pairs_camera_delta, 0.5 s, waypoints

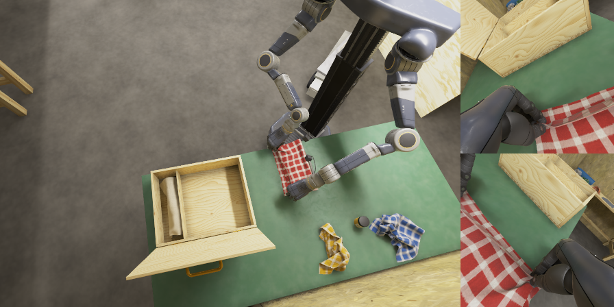R 237 -22 1302, 4 44 90, -87 46 -19, 0, tips 12 41 126, 17 50 125, 3 48 126, -13 47 122, -28 49 109. L 296 181 1213, -2 32 95, 92 -37 15, 0, tips 15 -41 124, 22 -51 126, 4 -47 125, -12 -47 121, -28 -49 110. Base. Camera 2060, 0 -39 -92

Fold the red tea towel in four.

R: position x=-3 y=-1 z=+2 rotation rx=-0.9 ry=-1.3 rz=+0.5 thumb thumb_x=+3 thumb_y=+1 thumb_z=-1 index index_x=+3 index_y=+1 index_z=+0 middle middle_x=+0 middle_y=+3 middle_z=+0 ring ring_x=+0 ring_y=+5 ring_z=+0 little little_x=+0 little_y=+5 little_z=+0 | L: position x=+0 y=+2 z=+3 rotation rx=-0.8 ry=-1.5 rz=+0.1 thumb thumb_x=+0 thumb_y=+1 thumb_z=+0 index index_x=+0 index_y=-3 index_z=+0 middle middle_x=+0 middle_y=-7 middle_z=+1 ring ring_x=+0 ring_y=-8 ring_z=+0 little little_x=+1 little_y=-6 little_z=+0 | base forward=+0 left=+0 turn_left=+0.0
